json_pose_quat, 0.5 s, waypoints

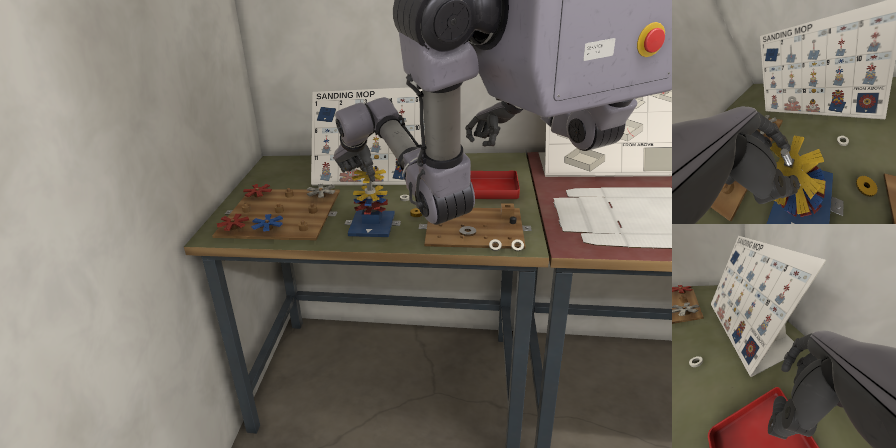R 598 -196 906, -8 40 -91, 99 10 -4, 21, tips 15 22 109, 23 71 110, 5 44 74, -11 40 66, -27 37 59. L 520 182 929, 3 -33 -94, -99 -16 2, 19, tips 14 -22 124, 22 -67 125, 5 -45 62, -12 -43 55, -28 -40 51. Base. Camera -720 610 1494, 85 -23 -47, -31 -95 -10
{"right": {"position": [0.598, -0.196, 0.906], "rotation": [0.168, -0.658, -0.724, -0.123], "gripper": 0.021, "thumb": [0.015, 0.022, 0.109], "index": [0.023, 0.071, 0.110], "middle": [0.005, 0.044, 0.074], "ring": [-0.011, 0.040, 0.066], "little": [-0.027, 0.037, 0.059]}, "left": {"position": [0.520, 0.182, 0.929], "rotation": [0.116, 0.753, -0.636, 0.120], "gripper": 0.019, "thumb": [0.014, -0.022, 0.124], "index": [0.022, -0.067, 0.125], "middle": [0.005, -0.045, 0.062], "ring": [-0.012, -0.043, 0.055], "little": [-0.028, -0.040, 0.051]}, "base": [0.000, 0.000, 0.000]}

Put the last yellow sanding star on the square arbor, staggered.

{"right": {"index": [0.022, 0.071, 0.110], "little": [-0.027, 0.038, 0.059]}, "left": {"position": [0.520, 0.182, 0.908], "gripper": 0.004, "thumb": [0.018, -0.039, 0.121], "index": [0.021, -0.051, 0.121], "ring": [-0.012, -0.042, 0.056], "little": [-0.027, -0.040, 0.051]}}
